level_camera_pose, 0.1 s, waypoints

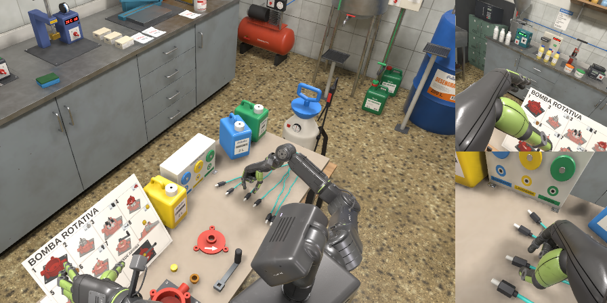R 138 1137 1055, -15 92 -36, -83 7 55, 16, tips 15 25 124, 15 69 125, 6 44 75, -10 40 66, -21 39 59. L -269 774 464, -25 52 82, 97 18 19, 96, tips 15 12 123, 21 -106 124, 4 -106 125, -13 -107 122, -28 -104 102. Base. Camera 1180, 3 66 75, 100 -4 0
R534784514485592464417507555016t500500500i500500500m500500500r500500500l500500500 L433694366475552582597518519096t500500500i500500500m500500500r500500500l500500500 B500500500

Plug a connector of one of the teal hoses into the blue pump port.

R534790512484592464417507555016
